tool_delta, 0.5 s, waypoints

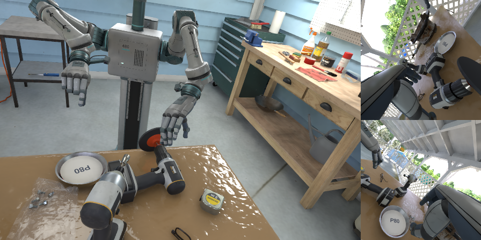R -240 403 668, 11 88 -46, 20 -47 -86, 27, tips 15 16 122, 15 79 123, 6 36 87, -9 31 78, -18 32 70. L 62 448 612, 18 92 -36, 70 13 70, 84, tips 15 2 122, 21 -96 121, 4 -97 123, -12 -97 119, -28 -96 101. Camera 1407, 9 53 85, 98 -18 0

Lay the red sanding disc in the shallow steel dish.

done
